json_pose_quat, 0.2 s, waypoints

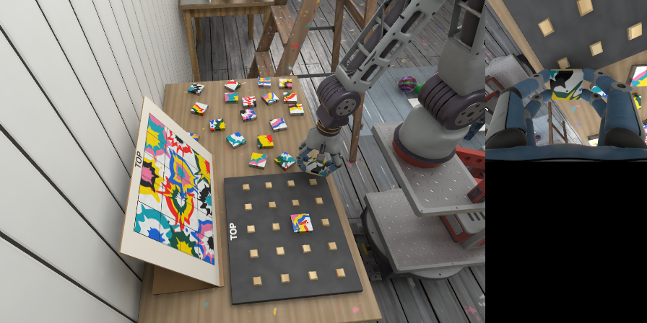R 639 51 72, 1 0 -100, 92 -39 1, 45, tips 19 -30 146, 18 31 147, -18 31 146, -18 -30 147. Camera 896 555 746, -5 -62 -78, -100 9 -1
{"arm": {"position": [0.639, 0.051, 0.072], "rotation": [0.003, 0.834, 0.551, 0.003], "gripper": 0.045, "thumb": [0.019, -0.030, 0.146], "index": [0.018, 0.031, 0.147], "middle": [-0.018, 0.031, 0.146], "ring": [-0.018, -0.030, 0.147]}}

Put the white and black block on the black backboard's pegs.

{"arm": {"position": [0.642, 0.104, 0.070], "rotation": [0.001, 0.763, 0.647, 0.007], "gripper": 0.030, "thumb": [0.019, -0.020, 0.144], "index": [0.018, 0.015, 0.143], "middle": [-0.018, 0.017, 0.143], "ring": [-0.018, -0.016, 0.143]}}
